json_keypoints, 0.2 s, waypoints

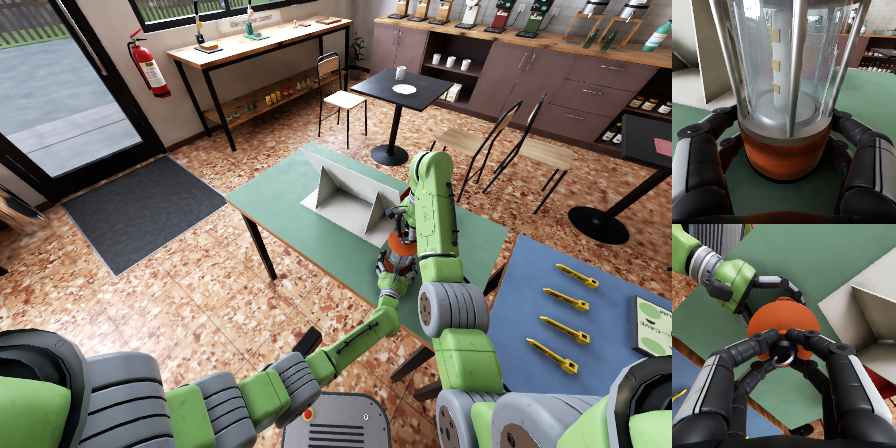R 572 -201 179, 0 0 -100, 94 33 0, 6, tips 19 -12 145, 18 10 145, -18 12 146, -18 -13 146. L 571 -201 31, 93 -30 -21, -31 -95 0, 83, tips 18 51 147, 18 -48 147, -18 -49 147, -18 51 147. Base. Camera 111 2 771, 65 3 -76, 4 -100 0
{"right": {"points": [572.0, -200.7, 299.1, 559.5, -205.1, 179.1, 583.8, -196.6, 179.0], "thumb": [18.8, -12.0, 144.8], "index": [18.4, 9.7, 144.7], "middle": [-18.4, 12.0, 145.6], "ring": [-18.4, -12.6, 145.8]}, "left": {"points": [459.6, -164.6, 55.9, 555.3, -250.0, 30.8, 587.2, -151.8, 30.6], "thumb": [17.8, 50.9, 146.8], "index": [18.4, -48.4, 146.8], "middle": [-18.4, -49.4, 146.7], "ring": [-18.4, 51.3, 146.8]}, "base": [0.0, 0.0, 0.000]}

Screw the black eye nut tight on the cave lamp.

{"right": {"points": [572.0, -201.7, 299.6, 562.0, -200.2, 179.6, 581.8, -203.1, 179.6], "thumb": [18.0, -6.0, 142.2], "index": [18.4, 0.0, 140.3], "middle": [-18.4, -1.4, 139.7], "ring": [-18.4, 1.4, 139.8]}, "left": {"points": [458.6, -164.5, 55.3, 556.6, -242.5, 30.3, 583.8, -158.8, 30.2], "thumb": [17.8, 27.7, 145.5], "index": [18.4, -8.5, 138.9], "middle": [-18.4, -9.4, 138.7], "ring": [-17.4, 8.3, 139.8]}, "base": [-0.1, 0.1, 0.000]}
